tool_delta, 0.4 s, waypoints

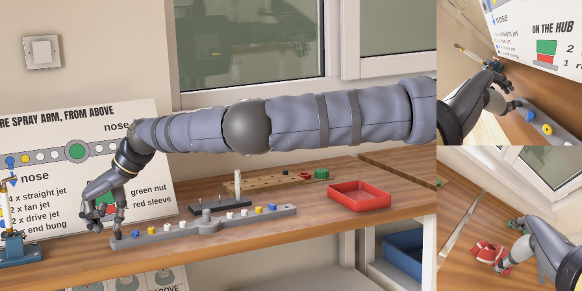R 660 263 1505, 0 100 0, -18 0 98, 96, tips 15 -12 123, 21 106 124, 4 106 125, -13 107 122, -28 104 102. L -262 465 1213, 0 100 0, 99 0 -13, 22, tips 15 -28 124, 23 -66 125, 6 -65 125, -10 -41 66, -21 -39 59. Base. Camera 1314, -1 24 97, 100 6 0

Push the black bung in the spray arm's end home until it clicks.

R500500500 L501502509500500500500t500500500i500500500m500500500r500500500l500500500 B500500500
